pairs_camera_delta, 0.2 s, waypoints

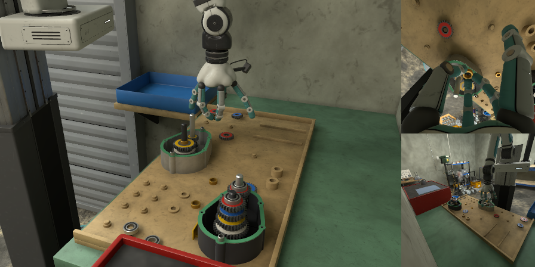R 44 -55 1013, 1 90 43, -41 39 -82, 17, tips 0 -16 146, 93 -30 144, 10 13 146, -10 14 146, -90 -29 144. Base. Camera 527, 0 -90 -43

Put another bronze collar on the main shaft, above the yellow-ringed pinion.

position x=-36 y=-25 z=-15 rotation rx=+0.0 ry=-2.9 rz=-0.8 grip=-15 thumb thumb_x=+0 thumb_y=+7 thumb_z=-3 index index_x=-2 index_y=+1 index_z=+1 middle middle_x=-4 middle_y=-5 middle_z=-2 ring ring_x=+4 ring_y=-4 ring_z=-3 little little_x=+0 little_y=+0 little_z=+0 | base forward=+0 left=+0 turn_left=+0.0
